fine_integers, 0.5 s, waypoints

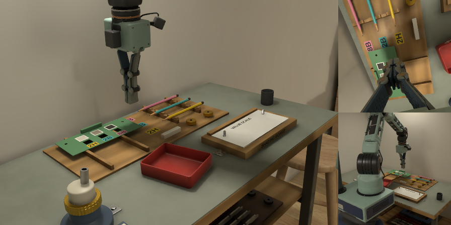R 579 181 112, 6 0 -100, -100 1 -6, 0. Base. Camera -62 663 396, 67 -63 -39, -70 -71 -6
57855,18114,11216,-21830,21947,-662,0,0,0,0

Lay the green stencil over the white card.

65998,25485,7497,-21679,22330,-548,2400,-14,-13,0
